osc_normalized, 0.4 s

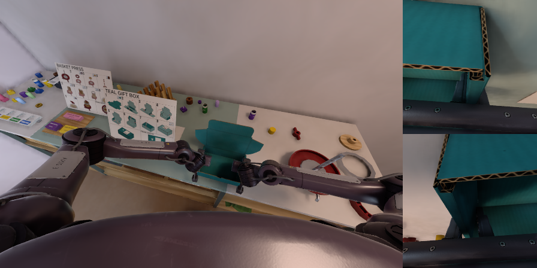R 405 -213 42, 55 -19 -81, 29 96 -3, 22. L 461 -7 23, 54 -16 -83, 29 96 0, 9. Base. Head 0 54. Camera 125 0 700, 58 0 -81, 0 -100 0

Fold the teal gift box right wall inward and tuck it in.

[0.002, -0.005, 0.006, 0.092, -0.034, 0.003, 1.00, 0.000, -0.002, 0.000, 0.000, 0.000, 0.000, 0.99, 0.000, 0.000, 0.000, 0.000, 0.000]
